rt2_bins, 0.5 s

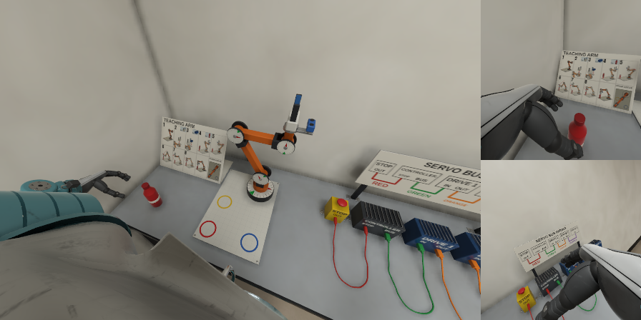R 323 -333 322, 61 62 -49, 73 -68 4, 96, tips 15 -12 123, 21 106 124, 4 106 125. L 173 654 202, 47 -45 -76, -66 -75 3, 80, tips 15 1 125, 21 -94 126, 4 -94 126. Base. Head 32 44. Camera 91 43 735, 61 38 -70, 53 -85 0

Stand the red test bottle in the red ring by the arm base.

0 128 128 128 128 128 128 0 128 128 128 128 128 128 128 128 128 132 137 83 122 115 151 45 128 128 128 128 128 128 128 128 128 128 128 128 128 128
